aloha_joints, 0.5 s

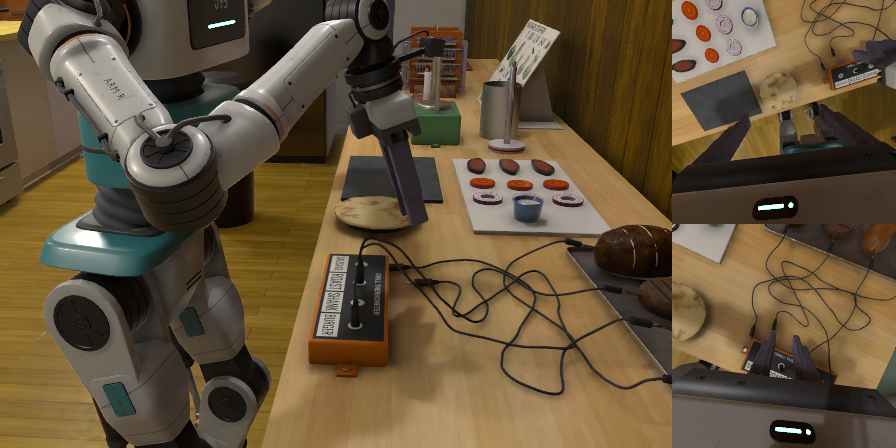R joints 58 37 -50 116 -118 104 37, 469 -141 130, 27 13 -95, 44 -90 0, 30. L joints 124 33 -91 105 -57 99 -105, 368 112 319, 0 0 -100, 0 -100 0, 128. Torso joints 384. Base. Camera 582 -978 438, -23 90 -36, 97 25 0
[2.170, 0.573, -1.591, 1.840, -1.001, 1.720, -1.834, 1.00, 1.012, 0.640, -0.867, 2.031, -2.054, 1.811, 0.638, 0.23, 0.384, 0.000, 0.000, 0.000]

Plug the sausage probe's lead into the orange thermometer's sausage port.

[2.171, 0.586, -1.592, 1.844, -1.001, 1.727, -1.842, 1.00, 1.245, 0.416, -1.235, 1.529, -1.851, 1.786, 0.642, 0.23, 0.383, 0.000, 0.000, 0.000]
